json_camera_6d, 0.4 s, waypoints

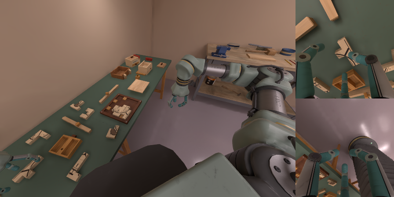R 169 30 593, 0 72 70, 2 70 -72, 39, tips 0 -25 146, 20 11 147, -30 17 147. L -589 326 447, 0 71 70, -93 -25 26, 83, tips 0 19 146, 55 -32 147, -57 -33 146. Base. Camera 605, 0 -72 -70
{"right": {"position": [0.169, 0.030, 0.593], "rotation": [1.000, -0.013, 0.016, 0.020, 0.699, -0.715], "gripper": 0.039, "thumb": [0.000, -0.025, 0.146], "index": [0.020, 0.011, 0.147], "middle": [-0.030, 0.017, 0.147]}, "left": {"position": [-0.589, 0.326, 0.447], "rotation": [-0.365, 0.652, -0.664, -0.931, -0.254, 0.263], "gripper": 0.083, "thumb": [0.000, 0.019, 0.146], "index": [0.055, -0.032, 0.147], "middle": [-0.057, -0.033, 0.146]}, "base": [0.000, 0.000, 0.000]}

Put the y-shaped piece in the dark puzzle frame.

{"right": {"position": [0.170, 0.029, 0.593], "rotation": [1.000, -0.013, 0.016, 0.020, 0.699, -0.715], "gripper": 0.038, "thumb": [0.000, -0.025, 0.146], "index": [0.019, 0.012, 0.148], "middle": [-0.030, 0.018, 0.147]}, "left": {"position": [-0.590, 0.331, 0.451], "rotation": [-0.369, 0.650, -0.664, -0.929, -0.258, 0.264], "gripper": 0.083, "thumb": [0.000, 0.020, 0.146], "index": [0.056, -0.032, 0.147], "middle": [-0.057, -0.033, 0.146]}, "base": [0.000, 0.000, 0.000]}
